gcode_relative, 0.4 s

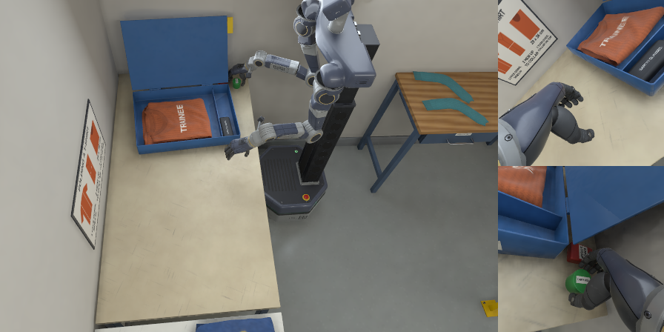R 379 -282 835, 0 0 -100, 91 -42 0, 59, tips 15 12 124, 21 85 125, 4 86 125, -12 85 122, -27 87 109. L 431 269 927, 0 0 -100, -98 17 0, 63, tips 15 -8 125, 21 -86 126, 4 -85 126, -13 -86 122, -28 -88 109. Base. Camera 643 1292 2462, -14 -52 -84, -99 11 10

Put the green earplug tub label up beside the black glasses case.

T1 G91 G1 X0.0 Y0.0 Z0.0 A0.0 B0.0 C0.0 S51.4
T1 M100 (thumb) 0.1 1.4 0.3
T1 M100 (index) -0.1 -5.0 0.0
T1 M100 (middle) 0.0 -3.8 0.4
T1 M100 (ring) 0.0 -4.2 0.0
T1 M100 (little) 0.1 -4.3 0.1
T2 G91 G1 X0.0 Y0.0 Z0.0 A0.0 B0.0 C0.0 S62.8
